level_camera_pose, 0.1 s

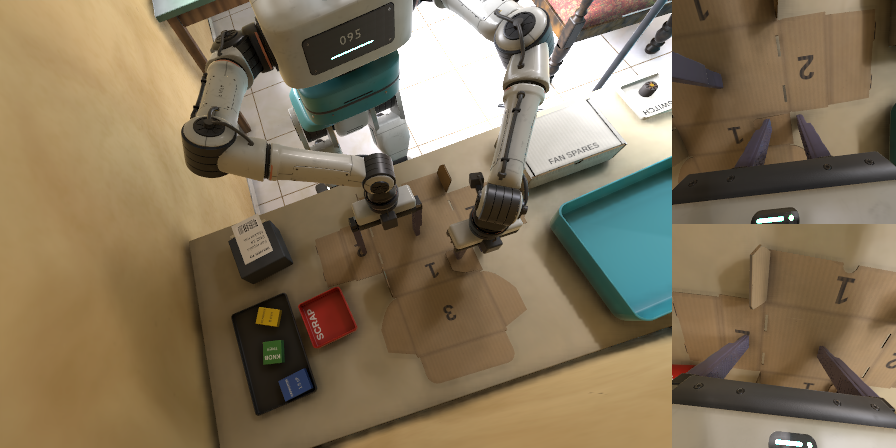R -7 829 276, 5 98 -17, 96 0 28, 128. L 179 825 237, 0 100 0, 96 0 28, 47. Base. Camera 846, -16 92 36, 99 17 0
R498707319505598483596500528128 L545706309500600500596500528047 B500500500

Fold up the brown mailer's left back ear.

R498711319505598483596500528128 L544705312500600500596500528048
